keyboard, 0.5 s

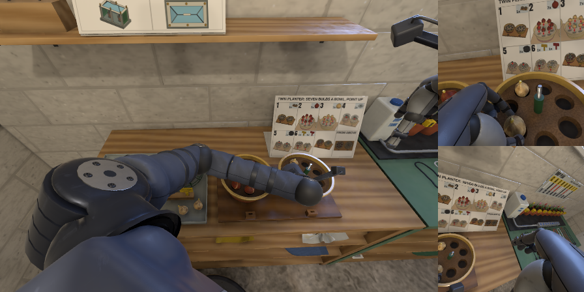R 364 236 269, 0 100 0, 68 0 73, 96, tips 15 -12 123, 21 106 124, 4 106 125, -13 107 122, -28 104 102. L 299 577 358, 46 87 16, 30 2 -95, 16, tips 15 -26 125, 15 -68 125, 7 -45 62, -10 -44 56, -22 -41 51. Base. Head 43 47. Camera 698, 0 73 68, 100 0 0

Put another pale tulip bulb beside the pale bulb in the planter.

L> f17 w2 k2 l1 x15
